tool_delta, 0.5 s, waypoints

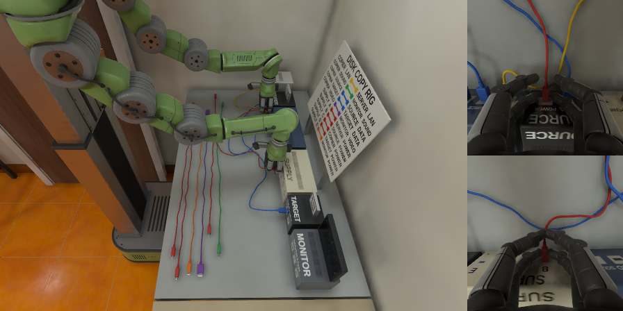R 170 830 622, -5 100 0, -1 0 100, 0, tips 19 -4 146, 18 5 148, -18 9 145, -18 -12 146. L 172 829 984, 1 100 0, -1 0 100, 22, tips 18 20 147, 18 -17 146, -18 -19 146, -18 18 147. Base. Camera 1677, 2 77 63, 100 -2 0

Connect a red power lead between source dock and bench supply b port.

R498500501500501500501t500533475i500452457m500456465r500546465 L506500500500500500498t500498501i500499500m500501501r500499500 B500500500
